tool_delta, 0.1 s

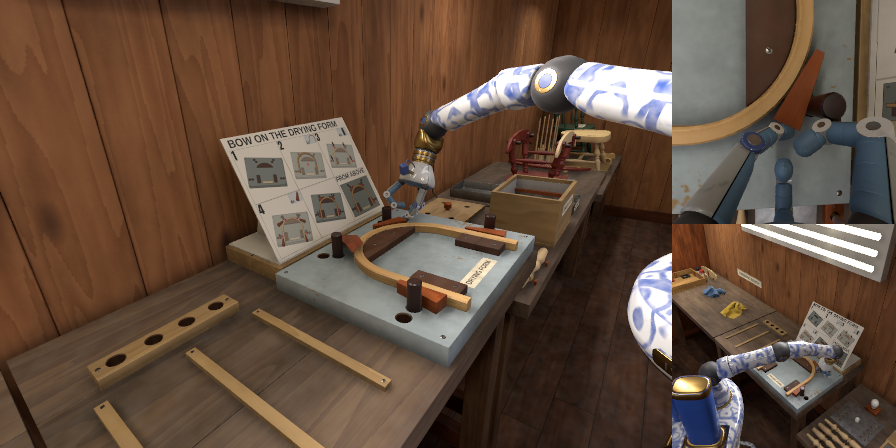R 163 353 896, -33 90 -28, -39 14 91, 13, tips 0 5 143, 16 10 108, -17 9 108. Base. Camera 414, -2 37 93, 100 6 0

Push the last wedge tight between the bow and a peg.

R509498504501502499504t500483508i500500500m501500501 B500500500
